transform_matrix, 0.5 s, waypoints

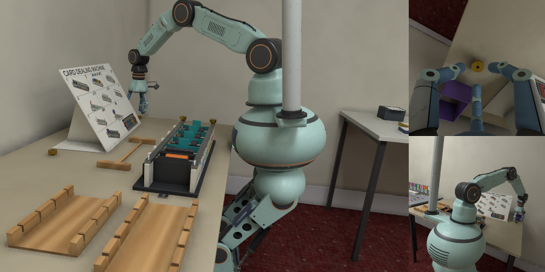R 537 -308 46, 0 0 -100, 1 100 0, 46, tips 0 -31 147, 27 15 146, -27 15 146. Base. Camera 61 1135 368, 9 -96 -28, -99 -12 7
matrix: -1.000 0.010 0.002 0.537 0.010 1.000 -0.005 -0.308 -0.002 -0.004 -1.000 0.046; gripper: 0.046; thumb: 0.000 -0.031 0.147; index: 0.027 0.015 0.146; middle: -0.027 0.015 0.146
base: 0.000 0.000 0.000

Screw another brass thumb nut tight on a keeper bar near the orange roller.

matrix: -1.000 0.010 0.001 0.534 0.010 1.000 -0.004 -0.310 -0.002 -0.004 -1.000 0.018
